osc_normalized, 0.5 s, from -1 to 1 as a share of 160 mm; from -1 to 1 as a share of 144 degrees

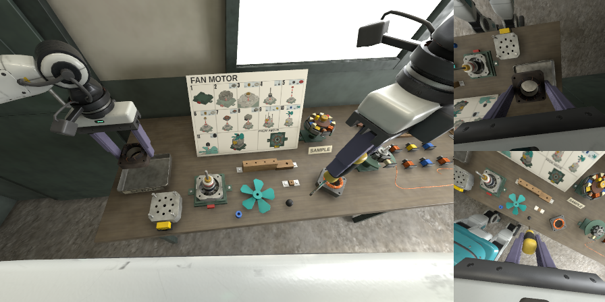R 303 -228 1083, 0 0 -100, 41 -91 0, 29. L 427 268 958, 0 -1 -100, -10 100 -1, 80. Base. Head -1 54. Camera 144 -1 1352, 59 -1 -81, -2 -100 0

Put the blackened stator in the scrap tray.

[0.000, 0.000, 0.000, 0.000, 0.000, 0.000, 1.00, 0.034, 0.129, -0.462, 0.001, 0.000, 0.001, -0.06, 0.000, 0.000, 0.000, 0.000, 0.000]
